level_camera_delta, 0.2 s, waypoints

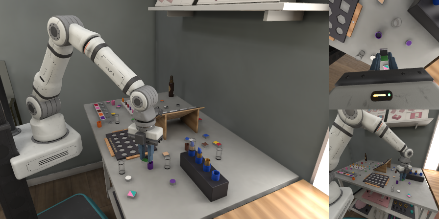R -62 476 664, 0 100 -1, 90 -1 -43, 22. Base. Camera 567, 0 40 92, 100 -1 0

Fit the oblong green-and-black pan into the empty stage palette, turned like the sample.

R486491565500550500496 B500500500
